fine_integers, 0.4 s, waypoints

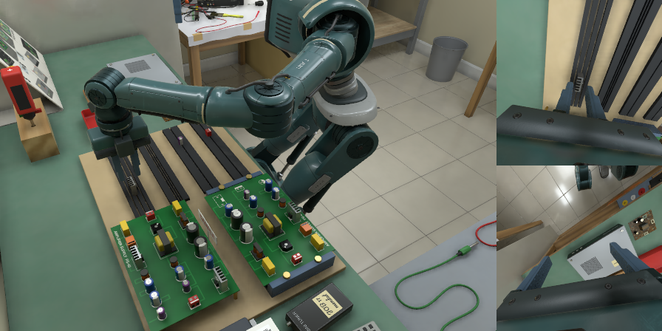R 401 -229 208, 0 0 -100, 0 100 0, 110. L 534 365 78, 0 0 -100, -93 -36 0, 24. Base. Camera 371 1035 656, -12 -74 -66, -99 15 0
40062,-22894,20795,-2,-31415,-6,11000,53353,36539,7802,-25872,17807,-65,2412,0,0,0

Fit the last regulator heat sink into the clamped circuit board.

40061,-22897,20795,-2,-31415,-6,11000,53323,36679,4957,-26000,17557,-181,2412,-2,4,0
